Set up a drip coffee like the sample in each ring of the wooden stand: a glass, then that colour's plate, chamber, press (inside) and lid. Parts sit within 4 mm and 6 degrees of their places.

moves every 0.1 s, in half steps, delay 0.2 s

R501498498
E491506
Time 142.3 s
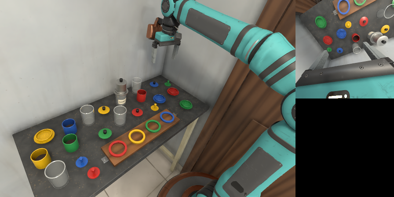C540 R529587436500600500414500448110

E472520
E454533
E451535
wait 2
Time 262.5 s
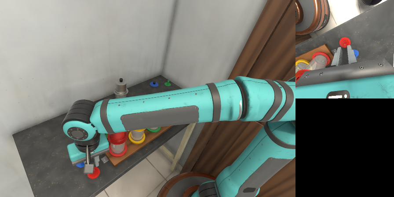C540 R468640326500600500414500449017

R501528498
R503538499
R503536499
R504528500
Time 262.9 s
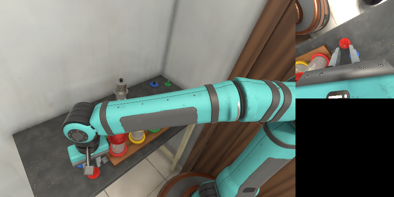C540 R468643326500600500414500449028

R503518499
hold
R503504499
R503500499
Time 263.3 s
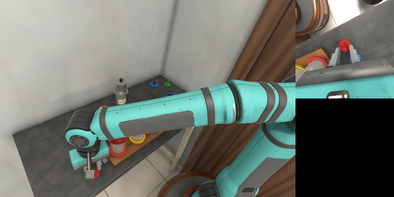C540 R468648326500600500414500449028

hold
hold
R503498499500500500472
hold
hold
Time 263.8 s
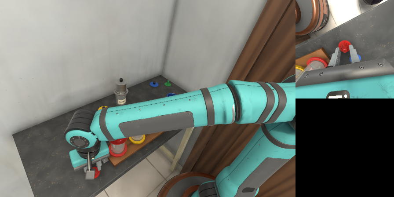C540 R468649326500600500414500449028

hold
R503494499
R503476499
R502450501
R503416502
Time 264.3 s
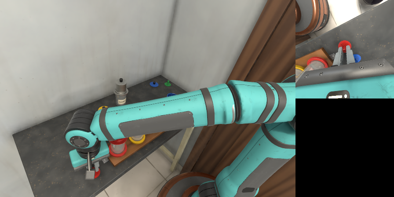C540 R468648326500600500414501449011

R505388503
R509372508
R512366512
R516368519
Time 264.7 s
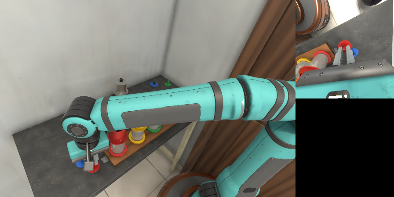C540 R468635327500600500414500449011

R524376526
R531392535
R535410542
R544432554
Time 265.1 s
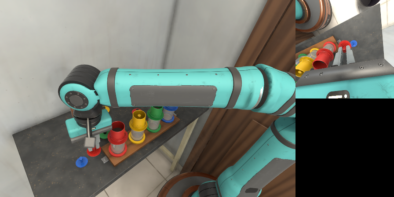C540 R471614330500600500414500449011

R553450564
R561466576
R565478579
R554494565
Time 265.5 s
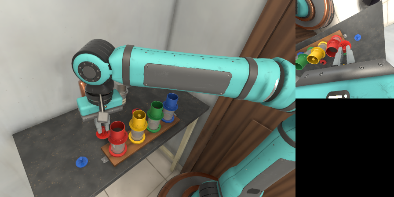C540 R478604339500600500414500449011

R539508547
R522512525
hold
hold
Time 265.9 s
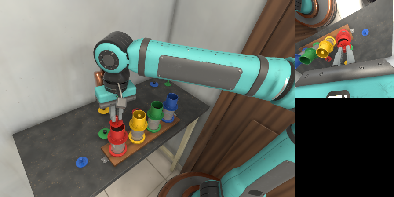C540 R486603350500600500414500449011

hold
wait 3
R501516498
R501532498
R503544499
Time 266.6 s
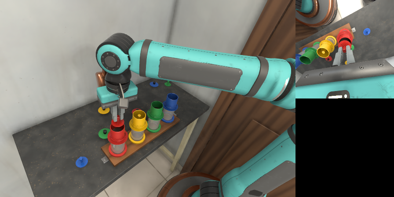C540 R486604350500600500414500449011

R503544499
R503540499
R503536499
R503530499
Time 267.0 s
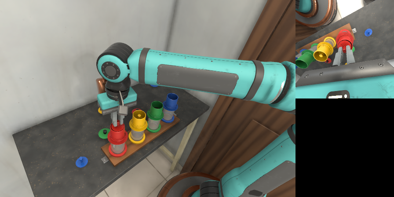C540 R486611350500600500414500449011

R503526499
R501520498
R501512498
R503506499
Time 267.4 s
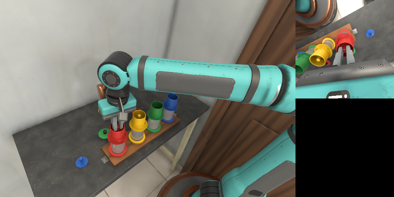C540 R486616350500600500414500449011

R503502499
hold
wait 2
R503498499499500502510
R503498499499500502506
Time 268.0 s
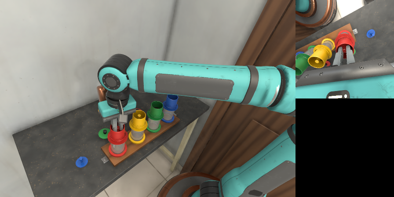C540 R486618350500600500414500449011

R503496499
R503480499500500500500
R501464498
R494450494
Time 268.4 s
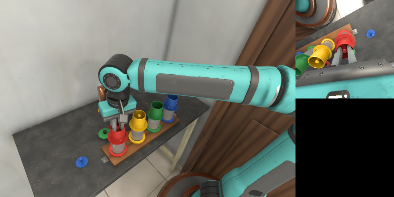C540 R486618350500600500414500449017

R483448490
R457462479
R431482468
R409508457
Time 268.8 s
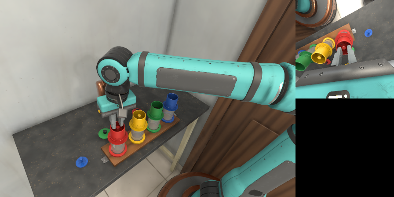C540 R486612350500600500414500449017

R398528453
R402542453
R414554458
R427570466
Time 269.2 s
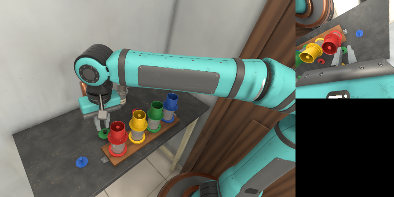C540 R472611344500600500414500449017

R440584471
R457598479
R470602484
R485592491
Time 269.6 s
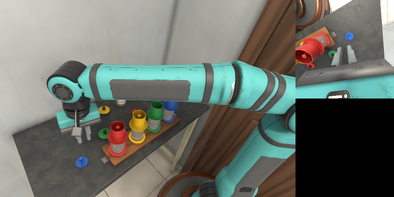C540 R459622338501600500414501448017

R493572496
R499544497
hold
hold
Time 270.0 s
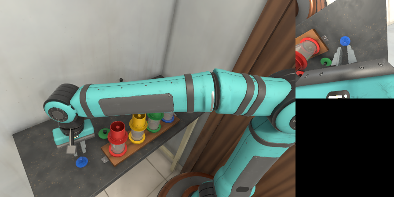C540 R454636336500600500414500449017

hold
hold
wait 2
R503512499500500500511
R503528499
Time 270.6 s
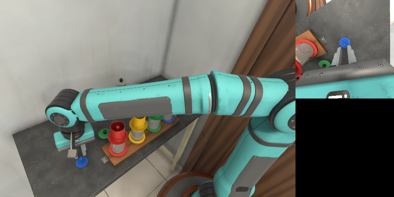C540 R454640336500600500414500449017

R503536499
R503536499
R503528499
R503520499
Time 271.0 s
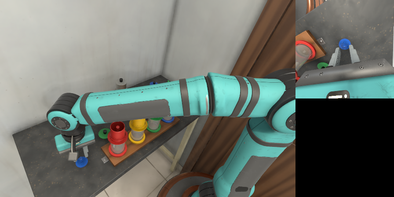C540 R454645336500600500414500449028

hold
hold
hold
hold
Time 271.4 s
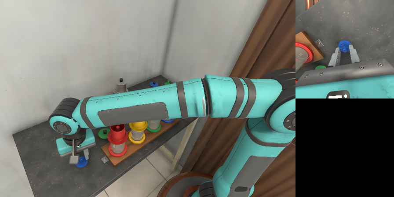C540 R454648336500600500414500449028

R503498499500500500472
hold
hold
hold
R503484499
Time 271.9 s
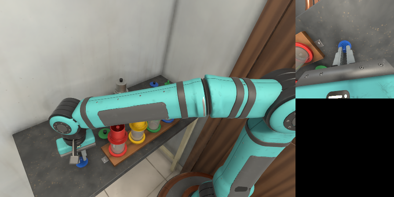C540 R454649336500600500414500449011

R503460499
R503424502
R509390505
R517370510
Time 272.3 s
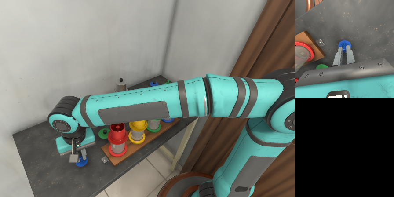C540 R454645336500600500414500449011

R526358515
R538360525
R551366535
R569380548
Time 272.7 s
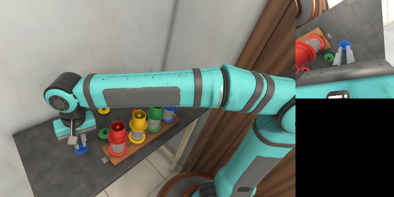C540 R457625338500600500414500449011

R585396560
R599418569
R610440577
R616458583
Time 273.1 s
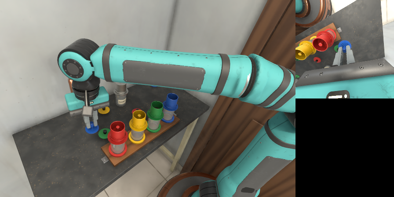C540 R466608345500600500414500449011

R619470585
R621478586
R621482586
R623488587
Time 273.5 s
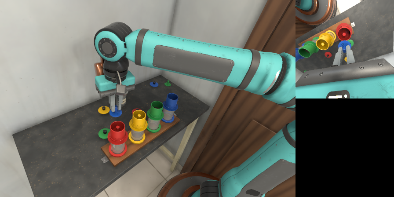C540 R486599359500600499414499449011

R622492587
R623498587
R623502587503500499500
R621506589
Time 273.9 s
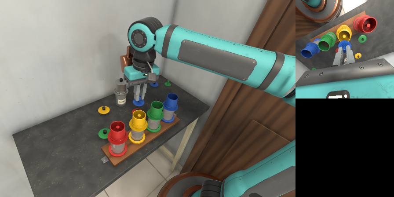C540 R505597374500600499414499449011

R621508589
R618512587
R617514584
R601522572
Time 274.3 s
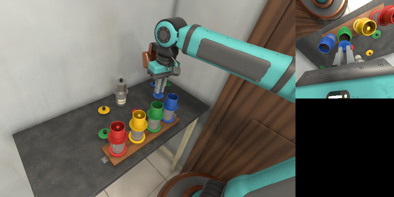C540 R525598388499600499414499449011

R577530555
R548528533
R523518516
R510508506
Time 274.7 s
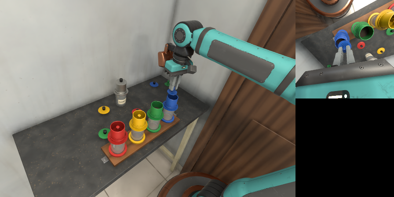C540 R540602399500600499414499449011

hold
hold
hold
hold
hold
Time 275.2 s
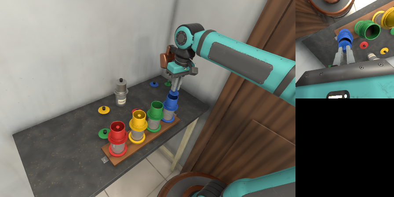C540 R542604401500600500414500449011

hold
hold
R499500497
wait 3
R501514498
R501530498
R501542498
R501544498
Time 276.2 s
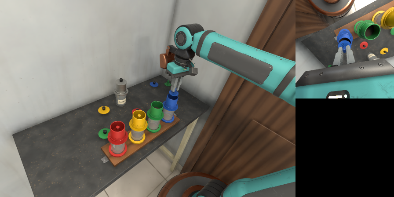C540 R542604401500600500414500449011

R501540498
R501536498
R501532498
R501526498
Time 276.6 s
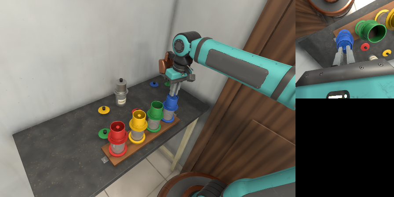C540 R542612401500600500414500449011

R501520498
R501514498
hold
hold
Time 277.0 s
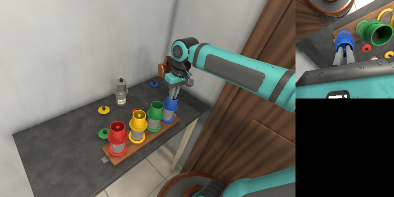C540 R542617401500600500414500449011

hold
R501498498500500500510
R501498498500500500506
R501496498
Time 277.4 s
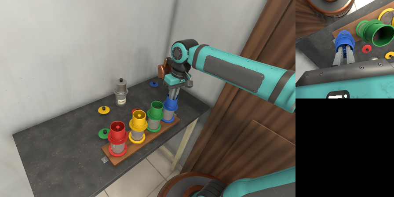C540 R542618401500600500414500449011

R501480498
R502462501
R503448511502500501500
R505448526503502502500
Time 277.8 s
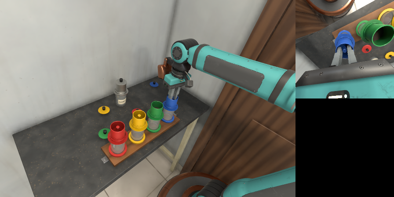C540 R542617401500600500414500449017

R507468562507504504500
R511494595510506506500
R514518622514508508500
R517534635516508509500
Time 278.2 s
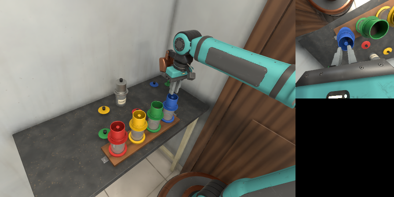C540 R542610403499600501414500449017

R518542639517508507500
R519544640517508507500
R518544641517508507500
R517544642517510507500
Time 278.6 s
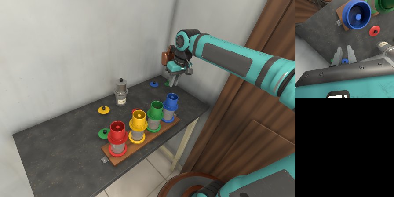C540 R544614426495599509412499453017

R518544641517510506500
R517546642519510507500
R518546641519508507500
R518546640518508508500
